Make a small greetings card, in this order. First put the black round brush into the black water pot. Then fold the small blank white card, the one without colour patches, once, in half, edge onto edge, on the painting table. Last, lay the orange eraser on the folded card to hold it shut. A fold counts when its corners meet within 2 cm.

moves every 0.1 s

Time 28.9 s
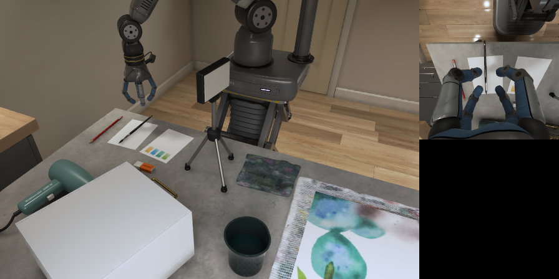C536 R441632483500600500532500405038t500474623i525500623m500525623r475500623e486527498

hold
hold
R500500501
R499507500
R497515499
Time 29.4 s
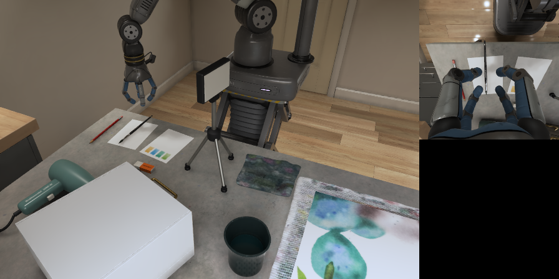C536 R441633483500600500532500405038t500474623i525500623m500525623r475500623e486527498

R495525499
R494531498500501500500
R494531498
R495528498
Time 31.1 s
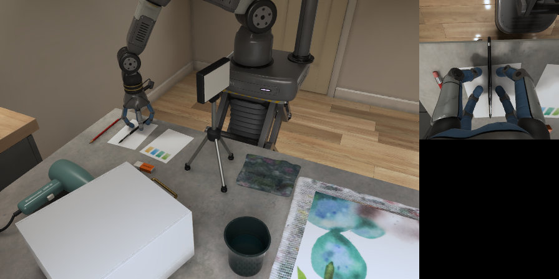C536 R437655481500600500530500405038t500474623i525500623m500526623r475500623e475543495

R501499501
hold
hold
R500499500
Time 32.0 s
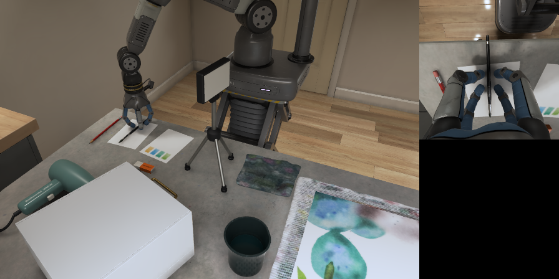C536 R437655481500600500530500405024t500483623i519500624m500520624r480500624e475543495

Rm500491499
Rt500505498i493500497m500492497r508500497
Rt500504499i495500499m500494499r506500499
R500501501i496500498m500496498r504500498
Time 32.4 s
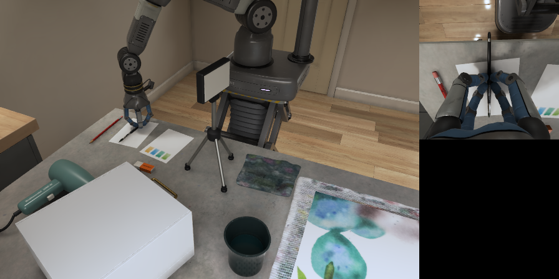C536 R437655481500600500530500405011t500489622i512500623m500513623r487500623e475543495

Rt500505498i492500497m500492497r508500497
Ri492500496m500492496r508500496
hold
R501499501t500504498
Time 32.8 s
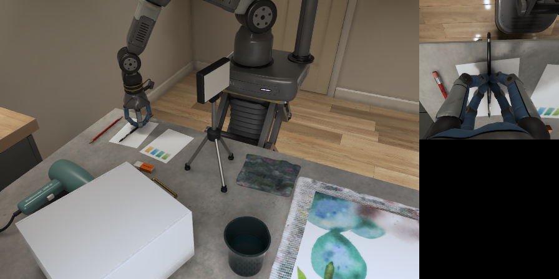C536 R437655481500600500530500405006t500490622i509500622m500510622r490500622e475543495

R501493501
R500486500t500504498i493500497m500494497r507500497
R500476500i493500496m500493496
R501470501
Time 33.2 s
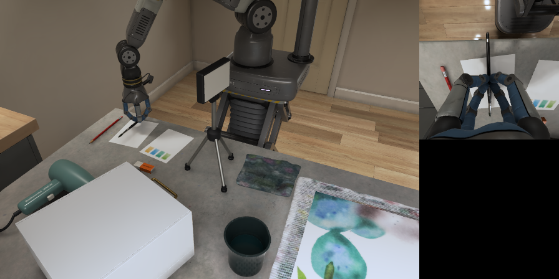C536 R437648481500600500530500405006t500491622i509500622m500510622r490500622e477539495

R500471501
R500478501
R501488501
hold
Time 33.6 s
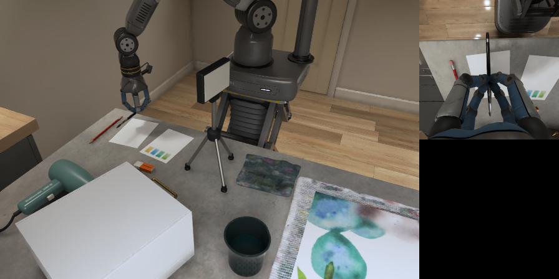C536 R437641481500600500530500405006t500491622i509500622m500510622r490500622e481534497

R500498500
hold
R500498500500501500500
R500491497499502500500
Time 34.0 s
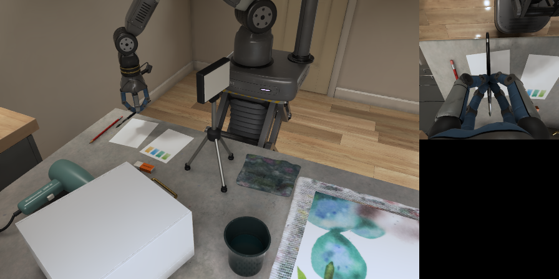C536 R437640481500600500529500404006t500491622i509500622m500510622r490500622e481533497

R499483492499505502500
R498478479498512504500
R498476465497520505500
R498478454495525506500
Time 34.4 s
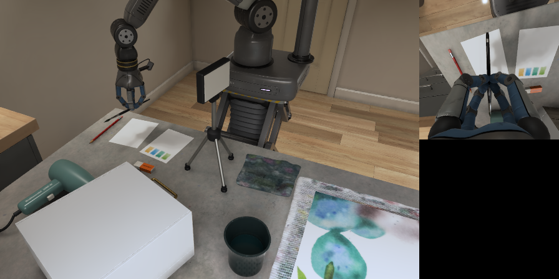C536 R436631470494600497508498400006t500491622i509500622m500510622r490500622e485530494

R499481449493527506500
R500483448491529505500
R501483447490529504500
R503483447489529502500
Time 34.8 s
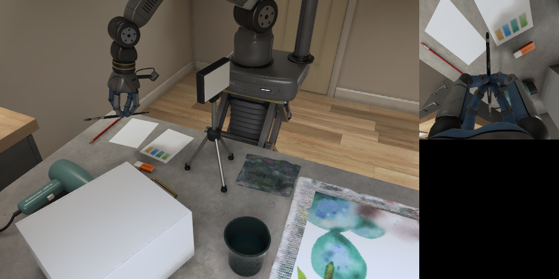C536 R436624446484598489467484407006t500491622i509500622m500510622r490500622e490529486

R505483448489529501500
R506482449488529500500
R508481449487528499500
R511480449486527498500
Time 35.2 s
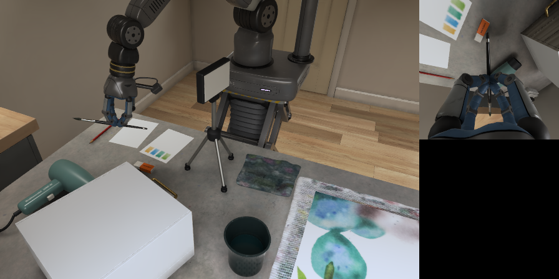C536 R439616423478596480433470432006t500491622i509500622m500510622r490500622e494530478

R513479450486526497500
R517477451486525496500
R520475452485524495500
R524474454484522495500
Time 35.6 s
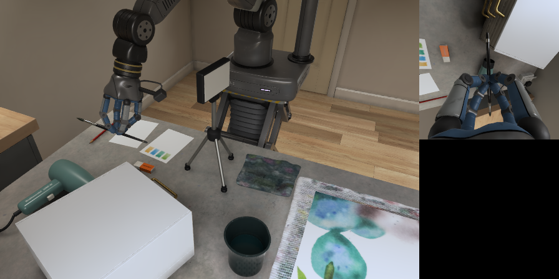C536 R447606401475592468412465468006t500491622i509500622m500510622r490500622e499532472

R527475456484521494500
R530475457483520493500
R532476459482519492500
R535478461482518491500
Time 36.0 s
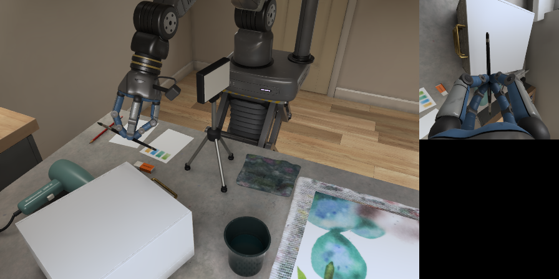C536 R460596382474585454404472503006t500491622i509500622m500510622r490500622e506531467

R537480462482517489500
R539483463481516488500
R540487464481515487500
R542491466481514485500
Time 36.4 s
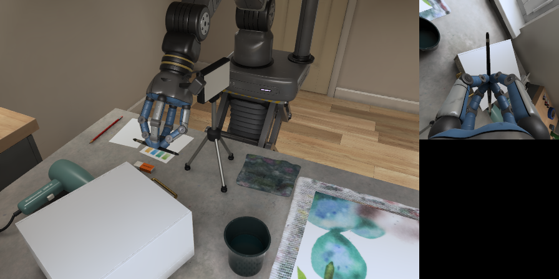C536 R478590366476575438405495530006t500491622i509500622m500510622r490500622e514531464

R543495467480513484500
R544499469481512483500
R545503471481511481500
R545508473482510480500
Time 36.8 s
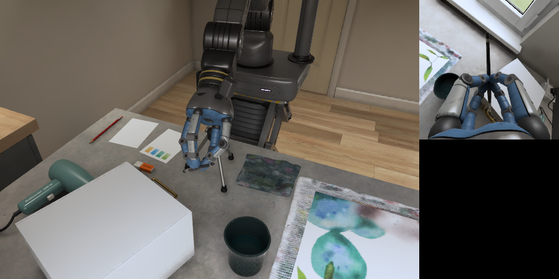C536 R497590352482561423415530543006t500491622i509500622m500510622r490500622e521533460

R545511475482508479500
R541517479484506480500
R535522484487505483500
R525523490492503488500
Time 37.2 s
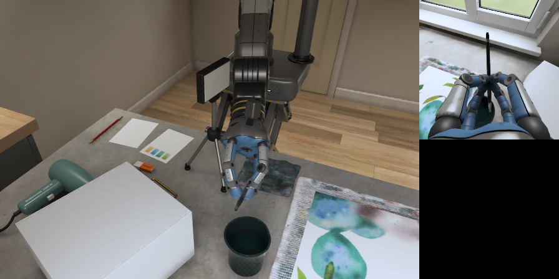C536 R514598343489547413431560541006t500491622i509500622m500510622r490500622e526540455

R514519495496501494500
R504510499498500498500
R501502501
hold
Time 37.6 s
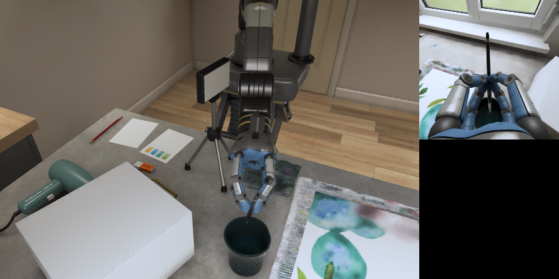C536 R516602341490546412433563540006t500491622i509500622m500510622r490500622e527544452

hold
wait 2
R498498502
hold
hold
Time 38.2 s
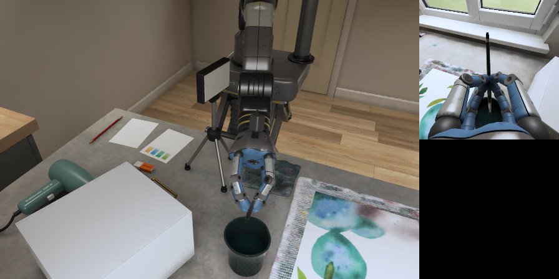C536 R516602342490546412433563540006t500491622i509500622m500510622r490500622e527544452

hold
R500505502
R500513502501500499500
R500522503
R500527503502500500500
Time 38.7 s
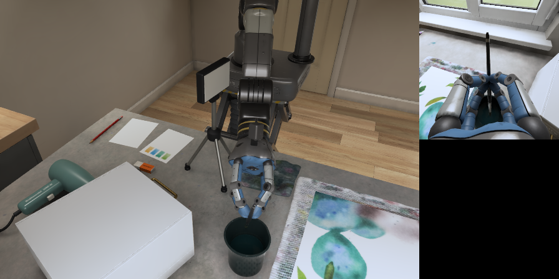C536 R516608342491547412433563540006t500491622i509500622m500510622r490500622e527547451

R501529503502500500500
R501528503
R501526503501500500500
R500522503502500500500
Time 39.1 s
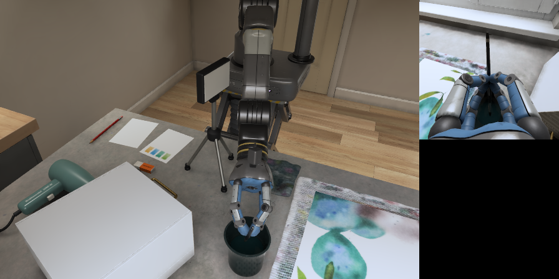C536 R516621343491549413433562542006t500491622i509500622m500510622r490500622e527554449

R500515502
R500510502
R500506502
R500505502
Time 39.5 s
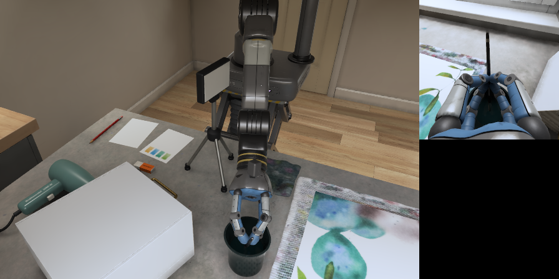C536 R516627343491550414433561543006t500491622i509500622m500510622r490500622e527558448

R500503502
hold
hold
hold
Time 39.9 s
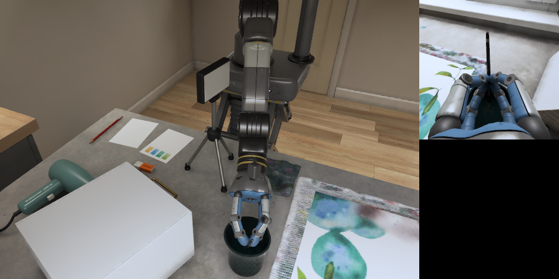C536 R517628343491550414433561543006t500491622i509500622m500510622r490500622e527559447

Rt500502499i497500498m500496498r504500498
Rt500499500i499500500m500499500r501500500
Rt500498500i502500500m500502500r498500500
Rt500496500i504500500m500505500r496500500
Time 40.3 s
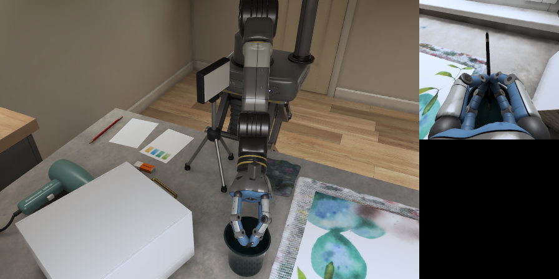C536 R517628343491550414433561543007t500490622i509500622m500511622r489500622e527559447

Rt500491500i509500500m500509500r491500500
Rt500491501i509500501m500508501
Ri507500501m500506501r493500501
Ri505500501
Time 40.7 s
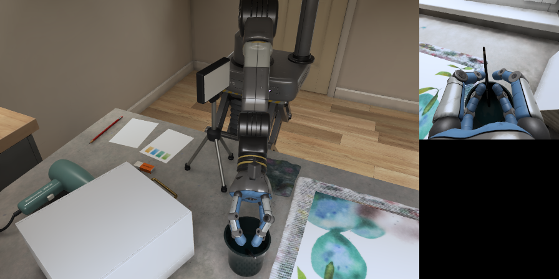C536 R517628343491550414433561543024t500481622i518500622m500519622r482500622e527559447

R500496505t500498501
R501492511
R501485517
R502477521
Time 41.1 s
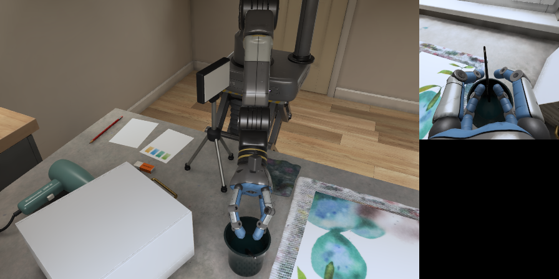C536 R517625347491550414433561543027t500480623i521500623m500520623r480500623e527553449

R501475519
R501478514
R500485508
R500492503
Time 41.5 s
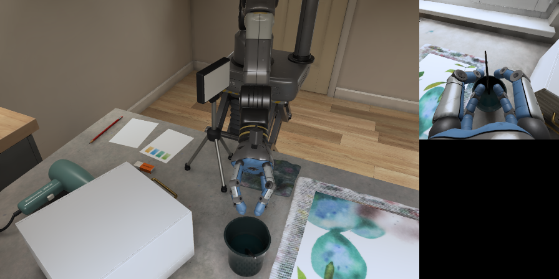C536 R517616353491550414433561543027t500479623i521500623m500520623r480500623e528543453

hold
hold
R498489504501500499500
R494478506503501499500
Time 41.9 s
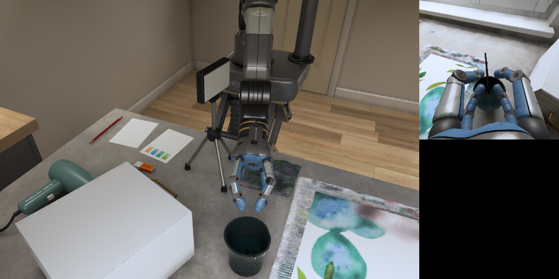C536 R517613353491551414434561543027t500479623i521500623m500520623r480500623e528541454

R485470508508503499500
R475468510513504499500
R465470512516506498500
R459475514518508497500
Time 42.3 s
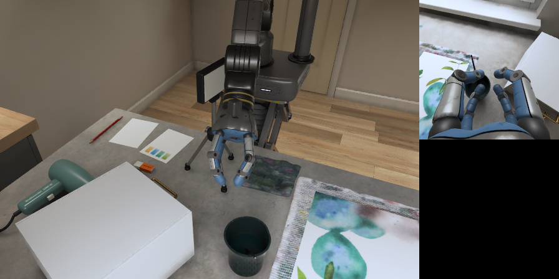C536 R505601357487567427439552559027t500479623i521500623m500520623r480500623e525533459

R454482518519509496500
R453487521519509496500
R452493525518509495500
R451498529517510495500
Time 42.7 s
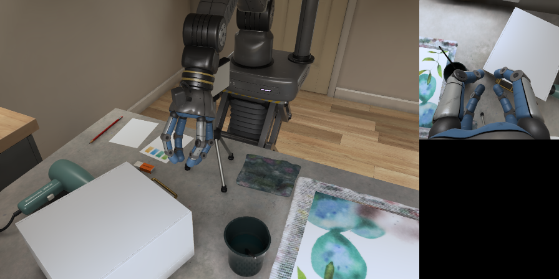C536 R485597367484585450451537579027t500479623i521500623m500520623r480500623e517535460

R451503535514511495500
R452508540512511496500
R455513544509511496500
R459516546507511497500
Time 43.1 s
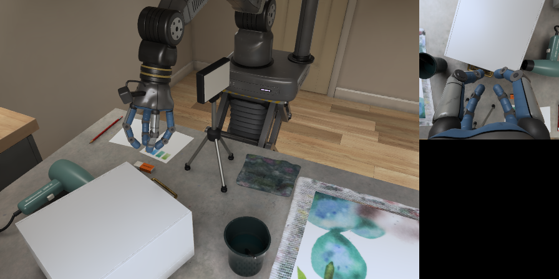C536 R465602384483593467467527591027t500479623i521500623m500520623r480500623e507538462

R463519548505511498500
R466521550504511498500
R469522552504511498500
R472522553503511498500
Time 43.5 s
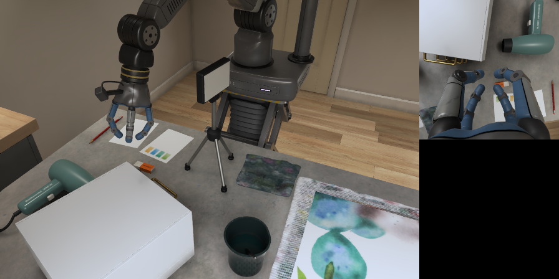C536 R450612406481595475483522596027t500479623i521500623m500520623r480500623e501533470

R475523555503511498500
R478524556504511498500
R481523557504511497500
R483522557504512496500
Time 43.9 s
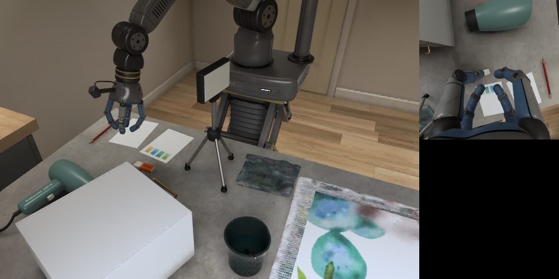C536 R441623430482597483500517598027t500479623i521500623m500520623r480500623e495531478

R485521558505512495500
R487521559506512493500
R488520559506513492500
R490520558506513491500
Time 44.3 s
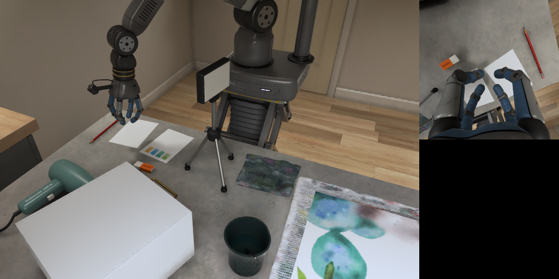C536 R435632455490599494520508598027t500479623i521500623m500520623r480500623e487532485

R493522553505512491500
R496524545505510492500
R498523530503507495500
R500519515502504498500
